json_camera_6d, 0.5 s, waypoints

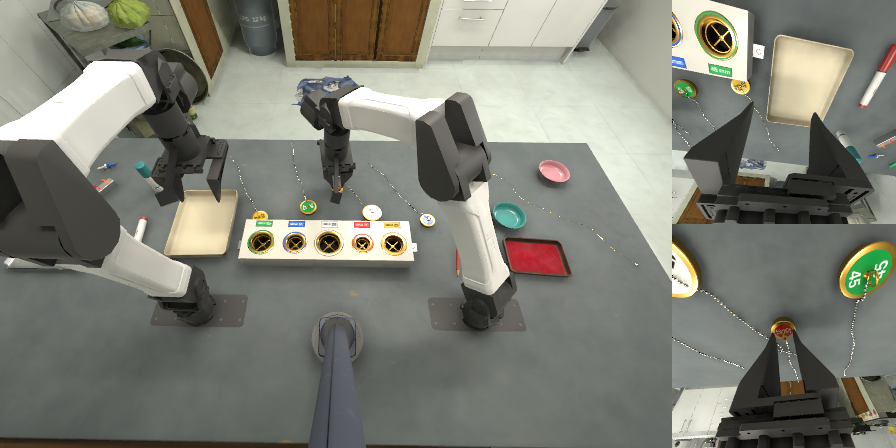R 4 -105 764, -3 32 95, -99 12 -7, 23. L -289 -57 600, 0 52 86, -100 -1 1, 75. Camera 629, 0 -51 -86
{"right": {"position": [0.004, -0.105, 0.764], "rotation": [0.130, 0.942, -0.309, -0.991, 0.115, -0.067], "gripper": 0.023}, "left": {"position": [-0.289, -0.057, 0.600], "rotation": [-0.014, 0.856, -0.516, -1.000, -0.012, 0.009], "gripper": 0.075}}

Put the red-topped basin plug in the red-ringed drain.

{"right": {"position": [0.003, -0.106, 0.762], "rotation": [0.130, 0.942, -0.308, -0.991, 0.115, -0.067], "gripper": 0.000}, "left": {"position": [-0.289, -0.056, 0.601], "rotation": [-0.014, 0.856, -0.517, -1.000, -0.011, 0.009], "gripper": 0.075}}
